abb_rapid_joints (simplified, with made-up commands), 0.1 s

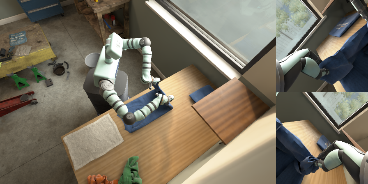R joints 81 67 -66 96 92 -51 31, 619 -177 174, 14 10 -99, 81 56 17, 0, tips 15 25 104, 18 38 104, 4 34 104. L joints 134 18 -111 97 -124 100 -75, 494 -25 174, 14 9 -99, -81 -57 -17, 1, tips 14 -25 104, 18 -39 105, 3 -38 105. Torso joints 206. Base. Camera 386 -776 1342, -4 48 -88, 99 13 3
T_ROB_R: MoveAbsJ [81.5,67.4,-65.5,96.5,92.0,-50.9,30.7], v10, fine, tool0;
T_ROB_R: g_MoveTo 0.0;
T_ROB_R: Set_thumb [14.8,25.3,103.9];
T_ROB_R: Set_index [17.8,37.9,104.0];
T_ROB_R: Set_middle [3.9,34.0,103.6];
T_ROB_L: MoveAbsJ [134.1,18.3,-110.7,96.6,-124.2,99.7,-74.6], v10, fine, tool0;
T_ROB_L: g_MoveTo 1.1;
T_ROB_L: Set_thumb [13.9,-25.2,104.2];
T_ROB_L: Set_index [17.8,-39.4,104.6];
T_ROB_L: Set_middle [3.4,-38.4,105.5];
Set_torso [205.9];
Set_base [0.0,0.0,0.0];

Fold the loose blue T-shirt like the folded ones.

T_ROB_R: MoveAbsJ [81.4,67.5,-65.5,96.5,92.0,-50.9,30.7], v300, fine, tool0;
T_ROB_R: g_MoveTo 0.3;
T_ROB_R: Set_thumb [18.9,66.7,79.8];
T_ROB_R: Set_index [12.8,12.0,85.2];
T_ROB_R: Set_middle [5.0,23.1,95.7];
T_ROB_L: MoveAbsJ [134.1,18.2,-110.7,96.5,-124.2,99.8,-74.6], v300, fine, tool0;
T_ROB_L: g_MoveTo 0.6;
T_ROB_L: Set_thumb [19.6,-68.4,78.2];
T_ROB_L: Set_index [13.3,-11.7,85.3];
T_ROB_L: Set_middle [5.2,-23.7,95.8];
Set_base [-45.3,-36.5,0.1];
